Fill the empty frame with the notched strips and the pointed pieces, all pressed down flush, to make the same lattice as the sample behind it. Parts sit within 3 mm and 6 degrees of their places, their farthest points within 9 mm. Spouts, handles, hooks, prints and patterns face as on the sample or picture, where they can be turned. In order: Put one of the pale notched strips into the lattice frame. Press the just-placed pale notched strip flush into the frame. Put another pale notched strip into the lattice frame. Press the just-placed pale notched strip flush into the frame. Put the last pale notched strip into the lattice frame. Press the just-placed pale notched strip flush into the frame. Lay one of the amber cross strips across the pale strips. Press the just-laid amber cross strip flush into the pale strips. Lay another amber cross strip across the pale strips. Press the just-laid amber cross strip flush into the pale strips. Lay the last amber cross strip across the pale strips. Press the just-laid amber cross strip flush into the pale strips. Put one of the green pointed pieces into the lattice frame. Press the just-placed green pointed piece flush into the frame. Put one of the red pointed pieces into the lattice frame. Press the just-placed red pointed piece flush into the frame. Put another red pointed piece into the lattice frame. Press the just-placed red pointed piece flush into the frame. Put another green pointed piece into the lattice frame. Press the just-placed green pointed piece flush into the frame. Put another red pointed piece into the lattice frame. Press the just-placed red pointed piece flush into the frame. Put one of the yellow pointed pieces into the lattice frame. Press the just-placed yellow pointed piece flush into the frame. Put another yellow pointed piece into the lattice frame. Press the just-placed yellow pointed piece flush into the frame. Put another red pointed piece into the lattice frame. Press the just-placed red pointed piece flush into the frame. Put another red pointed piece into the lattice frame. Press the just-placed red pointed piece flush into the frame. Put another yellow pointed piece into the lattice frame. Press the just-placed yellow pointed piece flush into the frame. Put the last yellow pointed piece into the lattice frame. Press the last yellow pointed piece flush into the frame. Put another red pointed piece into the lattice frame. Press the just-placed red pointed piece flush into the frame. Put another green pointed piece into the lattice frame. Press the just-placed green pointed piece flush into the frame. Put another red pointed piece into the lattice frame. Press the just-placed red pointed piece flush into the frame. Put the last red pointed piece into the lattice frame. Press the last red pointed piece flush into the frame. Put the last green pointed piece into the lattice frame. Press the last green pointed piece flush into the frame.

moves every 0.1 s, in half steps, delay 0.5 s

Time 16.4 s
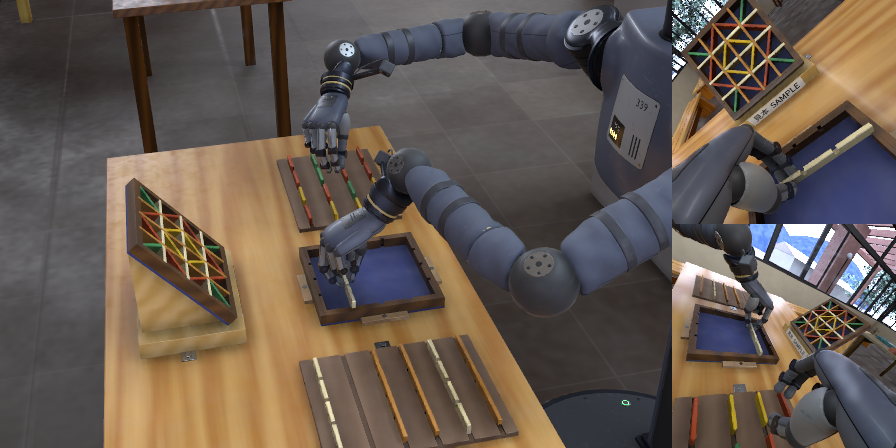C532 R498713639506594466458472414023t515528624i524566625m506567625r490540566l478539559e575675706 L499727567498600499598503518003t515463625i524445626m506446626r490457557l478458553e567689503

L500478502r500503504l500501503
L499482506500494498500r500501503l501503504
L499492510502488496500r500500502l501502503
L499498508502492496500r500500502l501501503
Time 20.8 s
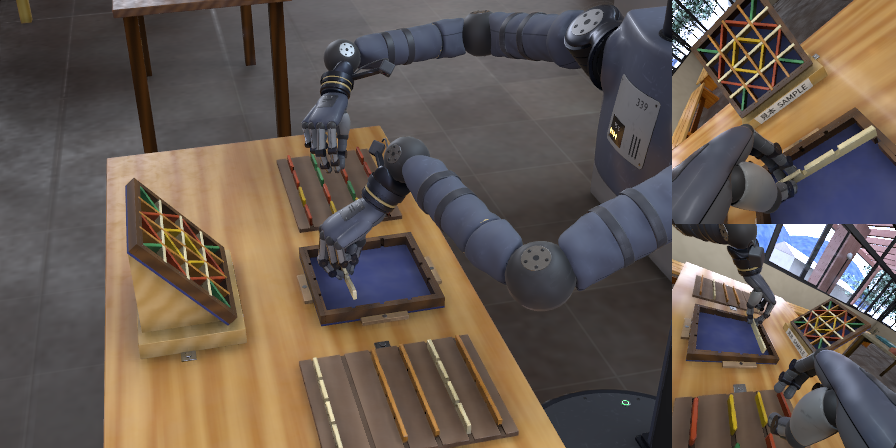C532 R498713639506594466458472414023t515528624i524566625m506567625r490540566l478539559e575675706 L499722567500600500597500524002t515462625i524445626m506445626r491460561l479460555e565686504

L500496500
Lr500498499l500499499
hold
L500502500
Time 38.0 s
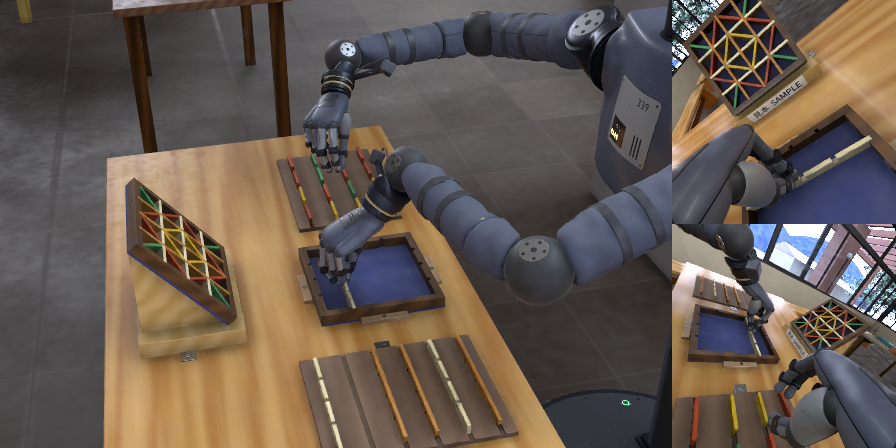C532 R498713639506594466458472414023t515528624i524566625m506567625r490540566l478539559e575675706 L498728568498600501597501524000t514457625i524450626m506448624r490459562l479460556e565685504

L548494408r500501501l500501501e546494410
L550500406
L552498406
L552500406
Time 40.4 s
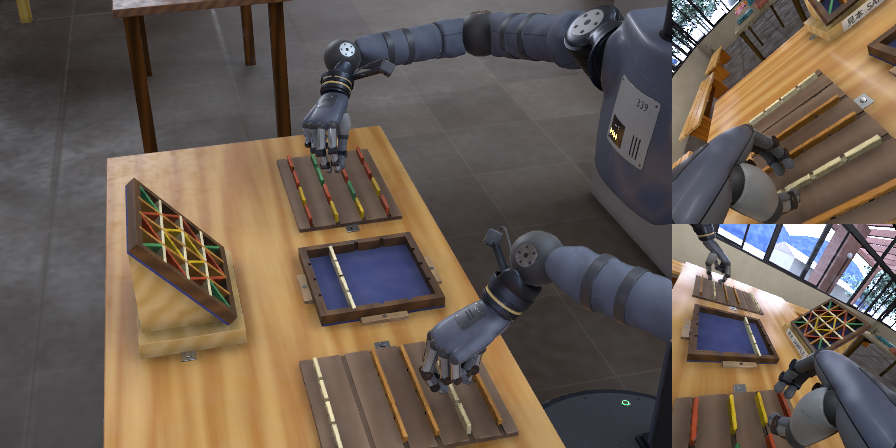C532 R498713639506594466458472414023t515528624i524566625m506567625r490540566l478539559e575675706 L536725497499600500597501524020t515471624i524435626m506436626r490460566l478461559e621672448

Lt500495500i500506500m500506500
Lt500497499i500502499m500502499
Lt500493497i499502498m500503497r500500498l501500499
Lt501492496r500500497l501500497
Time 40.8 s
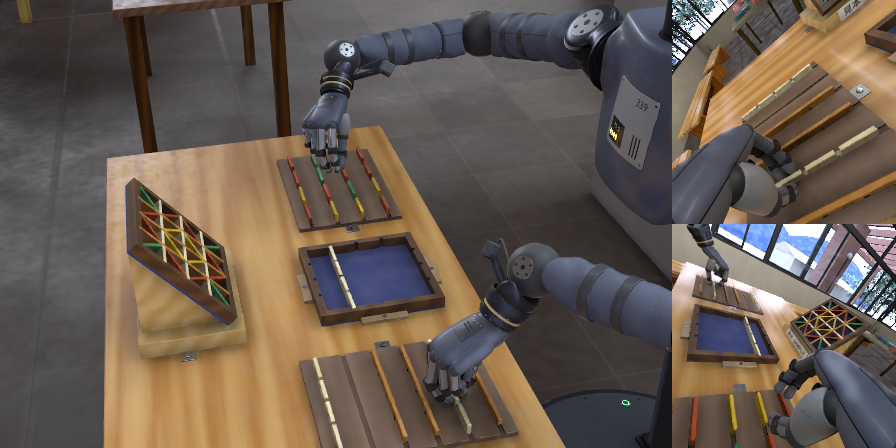C532 R498713639506594466458472414023t515528624i524566625m506567625r490540566l478539559e575675706 L537730497500600500597500524007t515465624i524442626m506443626r490460566l478461559e621674449

Lt501491497i499503499m500505498
Lt501492498r500500497l501500497
L500498500r500500497l500500498
L500488500
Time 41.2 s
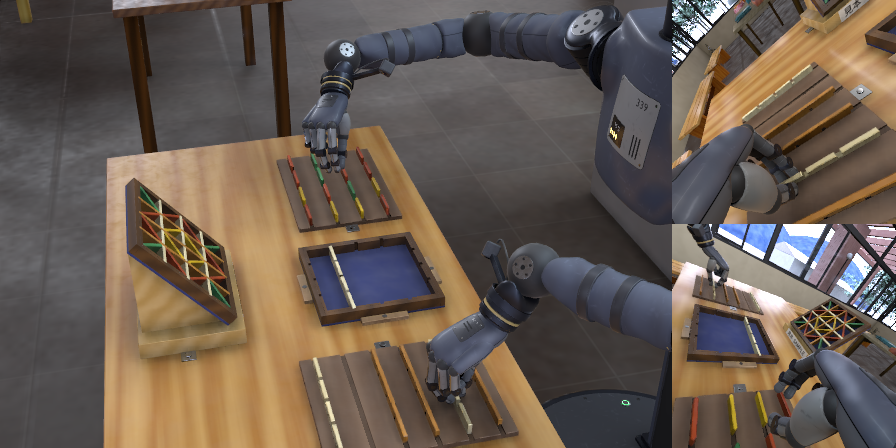C532 R498713639506594466458472414023t515528624i524566625m506567625r490540566l478539559e575675706 L536730497500600499597500524003t515464625i524447626m506446626r490460566l478461559e620674449

L500470502r500500497l500499498
L497448512
L492436525
L479452554500502502500r500499499l500499499e444500517
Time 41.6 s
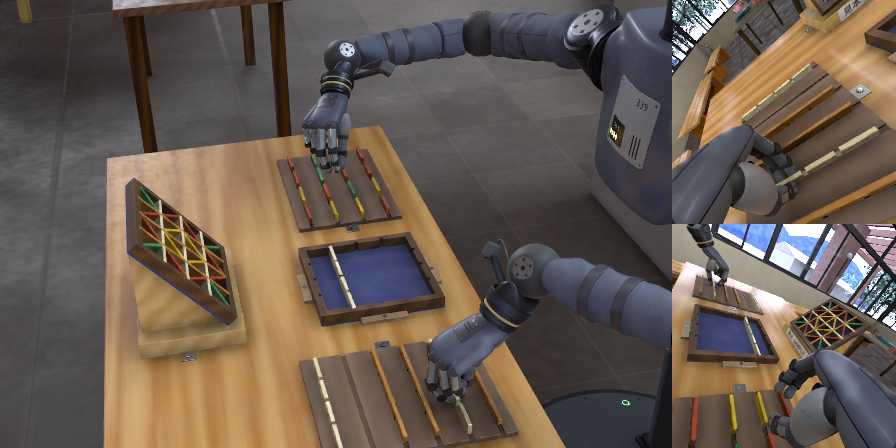C532 R498713639506594466458472414023t515528624i524566625m506567625r490540566l478539559e575675706 L537730497500600499597500524002t515463624i523446625m507446626r490460562l479461556e620674449

L471476580e419512531
L466490589e410520540
L466496591r499499499l500499499e409522550
L468496594500500502500e413522557
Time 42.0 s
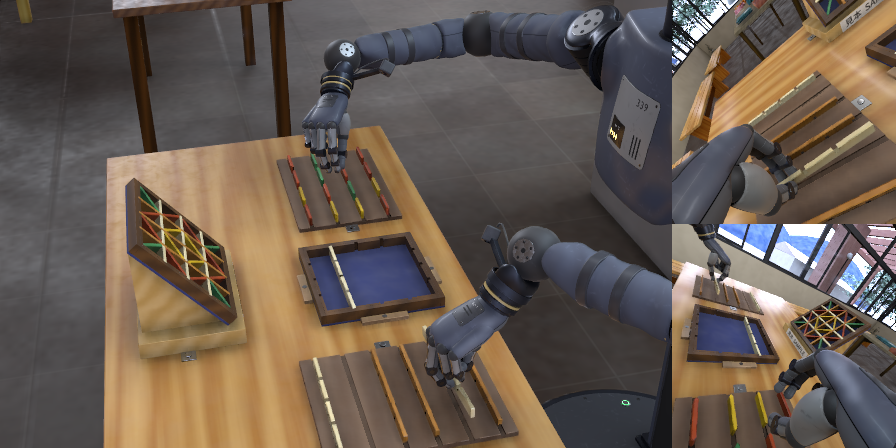C532 R498713639506594467458472414023t515528624i524566625m506567625r490540566l478539559e575675706 L536720500500600500597500524002t516463624i524446626m507446626r490460559l479460554e618672449

L468498594e419518559
L466498591500502502500
L466498591500502502500
L468498592
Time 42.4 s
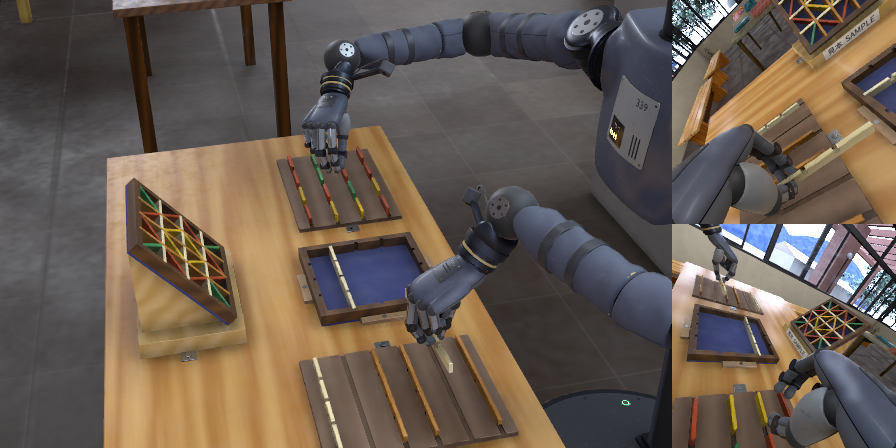C532 R497713639506594467458472414023t515528624i524566625m506567625r490540566l478539559e575675706 L529717516499600500597501523002t516463624i524446626m507446626r491459558l479459553e604675455

L470498592500500504500
L468498592e443498579
L468500590500502502500
L471512580500502502500
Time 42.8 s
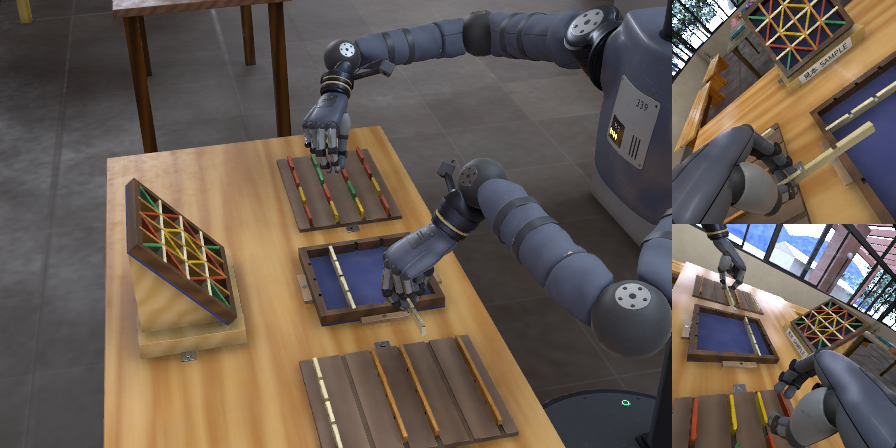C532 R498713639506594467458472414023t515528624i524566625m506567625r490540566l478539559e575675706 L522717537498600499597502522002t516463624i524446626m507446626r490459558l478458552e585679469

L478526564
L489534535
L497532510
L500518500
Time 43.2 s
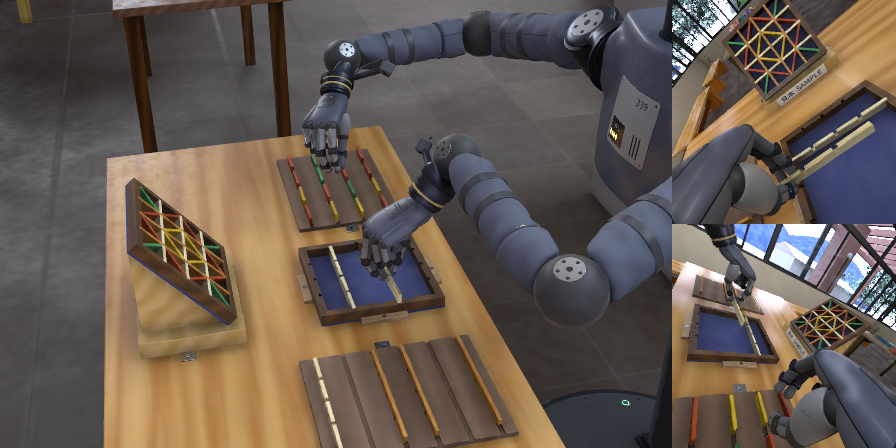C532 R498713639506594467458472414023t515528624i524566625m506567625r490540566l478539559e575675706 L515716557497600499597503522002t516463624i524446626m507446626r490459558l478458552e571681486

L500506498
hold
Lm499506497r500499500
hold
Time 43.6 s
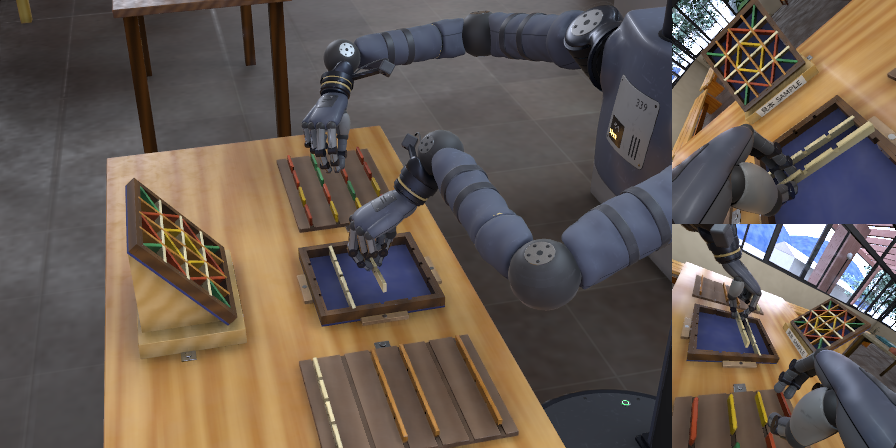C532 R497713639506594466458472414023t515528624i524566625m506567625r490540566l478539559e575675706 L511723569496600499598504522002t516463624i524446626m507446626r490459558l478458552e566684499

L500506498500504500500
L500514498500508502500
L500512500
hold
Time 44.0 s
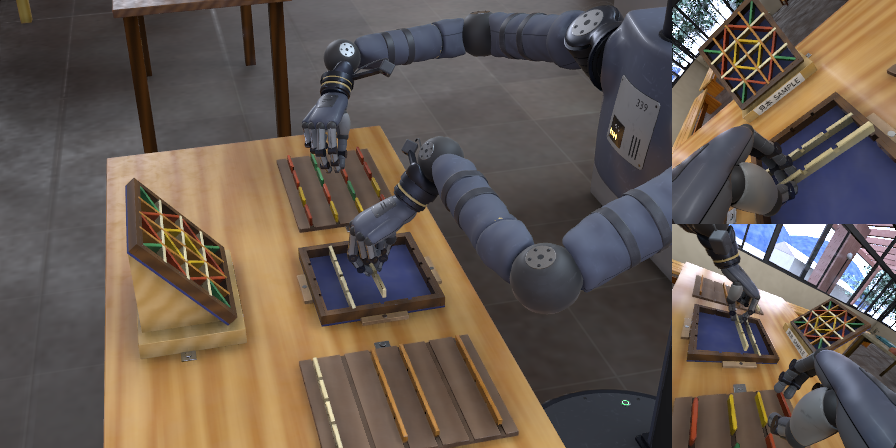C532 R498713639506594466458472414023t515528624i524566625m506567625r490540566l478539559e575675706 L511724569496600499598504522002t516463624i524446626m507446626r490458558l478458552e566684499

hold
hold
L500498500502504498500
L498498498504508498500
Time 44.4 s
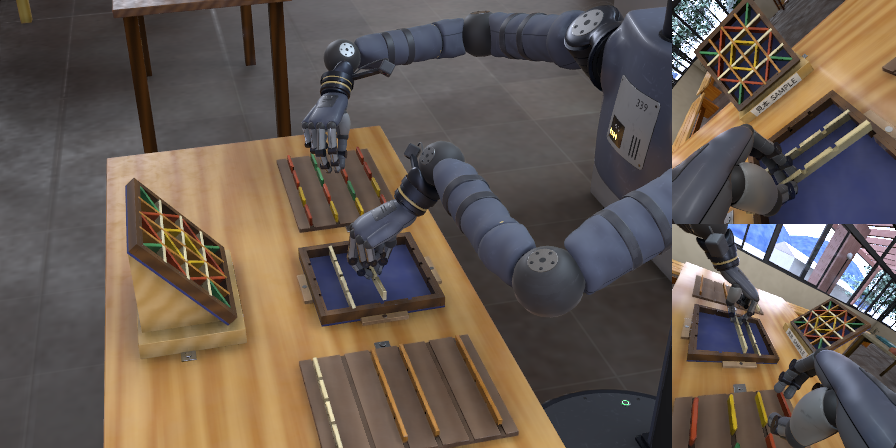C532 R498713639506594466458472414023t515528624i524566625m506567625r490540566l478539559e575675706 L511726569495600499598505518002t516463624i524446626m506447626r490458558l478458552e567685498

L498498498502506498500
L500500500
hold
hold
L500502500
